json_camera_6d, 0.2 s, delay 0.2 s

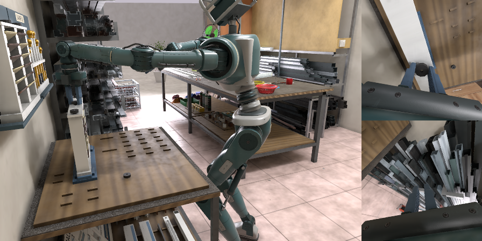R -207 -299 1575, -79 53 32, -59 -80 -13, 13. L -434 -78 1084, 3 95 30, 98 4 -21, 29. Base. Camera 532, -3 -95 -30
{"right": {"position": [-0.207, -0.299, 1.575], "rotation": [-0.185, 0.293, -0.938, -0.591, -0.796, -0.132], "gripper": 0.013}, "left": {"position": [-0.434, -0.078, 1.084], "rotation": [0.214, -0.302, 0.929, 0.976, 0.036, -0.213], "gripper": 0.029}, "base": [0.000, 0.000, 0.000]}

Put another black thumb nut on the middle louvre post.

{"right": {"position": [-0.207, -0.299, 1.575], "rotation": [-0.185, 0.293, -0.938, -0.591, -0.796, -0.132], "gripper": 0.013}, "left": {"position": [-0.434, -0.078, 1.083], "rotation": [0.910, -0.155, 0.385, 0.414, 0.263, -0.871], "gripper": 0.024}, "base": [0.000, 0.000, 0.000]}
